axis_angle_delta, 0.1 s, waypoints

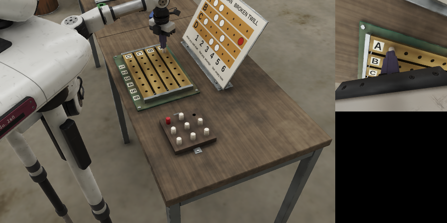R 827 -2 926, 0 0 -100, -15 -99 0, 0. Base. Camera -183 -671 1722, 58 39 -71, 51 -86 -5

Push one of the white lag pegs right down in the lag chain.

position: -0.4 -0.3 0.5; rotation: 0.71 0.40 -0.58 0.1
base: 0.0 0.0 0.0
